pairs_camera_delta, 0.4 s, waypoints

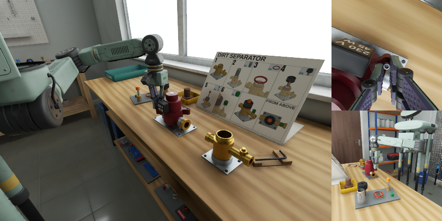R -31 -29 721, 7 89 45, -85 -18 49, 9. Base. Camera 390, -7 -89 -45

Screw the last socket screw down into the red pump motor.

position x=+1 y=+1 z=-3 rotation rx=+1.8 ry=+22.7 rz=+11.4 grip=+6 | base forward=+0 left=+0 turn_left=+0.0
